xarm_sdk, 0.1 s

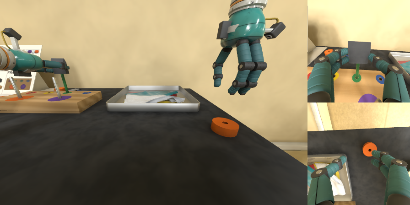R 457 -188 110, 1 1 -100, -100 0 -1, 61, tips 0 -39 146, 12 39 147, -12 39 147. L 623 384 147, 99 1 -16, 1 -100 1, 44, tips 0 31 146, 12 -30 147, -12 -31 147. Base. Head 0 20. Camera 192 0 156, 94 0 -34, 0 -100 0
right.set_servo_cartesian([456.8, -187.8, 109.8, -179.5, 0.5, -90.1])
right.set_gripper_position(409)
right.move_thumb(0.0, -39.0, 145.6)
right.move_index(11.5, 38.7, 146.9)
right.move_middle(-11.5, 38.7, 146.6)
left.set_servo_cartesian([623.2, 384.2, 147.4, 177.3, -80.7, 3.1])
left.set_gripper_position(300)
left.move_thumb(0.0, 31.1, 145.6)
left.move_index(11.5, -30.3, 146.7)
left.move_middle(-11.5, -30.6, 146.9)
base.move(0.0, 0.0, 0.0)
head.move(0.0, 20.1)

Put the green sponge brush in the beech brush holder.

right.set_servo_cartesian([456.8, -187.9, 110.5, -179.4, 0.5, -90.1])
right.move_thumb(0.0, -39.3, 145.6)
right.move_index(11.5, 39.1, 146.7)
right.move_middle(-11.5, 38.9, 146.9)
left.set_servo_cartesian([623.2, 383.2, 142.5, 175.5, -80.5, 4.8])
left.set_gripper_position(201)
left.move_thumb(0.0, 14.0, 141.0)
left.move_index(11.5, -15.8, 142.9)
left.move_middle(-11.5, -15.9, 143.9)
base.move(0.1, -0.1, 0.0)
